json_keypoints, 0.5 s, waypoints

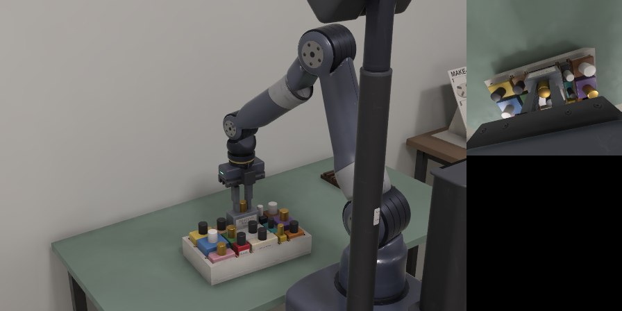R 446 88 119, 0 0 -100, -7 -100 0, 23. Base. Camera -799 908 899, 77 -49 -39, -55 -84 -2
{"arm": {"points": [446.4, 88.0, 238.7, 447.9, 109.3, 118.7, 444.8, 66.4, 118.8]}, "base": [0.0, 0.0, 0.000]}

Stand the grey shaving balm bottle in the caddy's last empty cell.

{"arm": {"points": [447.0, 87.7, 226.9, 446.7, 97.4, 106.8, 445.3, 77.5, 106.9]}, "base": [0.2, 0.0, 0.001]}
